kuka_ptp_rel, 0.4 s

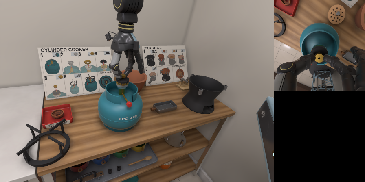R joints -29 35 -39 105 29 50 72, 700 -1 271, 0 1 -100, -12 -99 -1, 20, tips 0 -23 175, 30 95 176, 0 20 177, -30 99 175. Torso joints 568. Camera 363 493 552, 39 -76 -52, -85 -52 11

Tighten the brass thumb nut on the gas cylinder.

PTP_REL {A1 -6.16, A2 3.67, A3 -9.25, A4 0.09, A5 7.45, A6 2.89, A7 36.15}
GRIP(5.4)
